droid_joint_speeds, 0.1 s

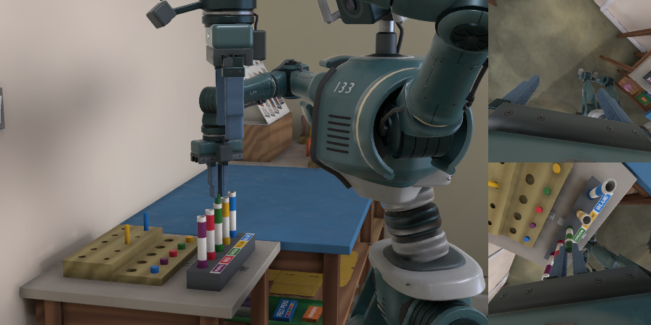R joints 115 84 -119 133 -91 85 -64, 312 -324 175, 0 0 -100, -92 -39 0, 11. L joints -3 124 22 98 127 -101 19, 358 402 436, 0 0 -100, 0 -100 0, 110. Torso joints 427. Base. Camera 451 1312 563, -12 -97 -19, -99 12 -1

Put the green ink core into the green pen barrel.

[-0.12, -0.03, -0.05, -0.03, -0.10, -0.11, 0.01, 0.93, -0.01, 0.00, 0.00, 0.00, 0.00, 0.00, 0.00, 0.00, 0.000, 0.000, 0.000, 0.00]
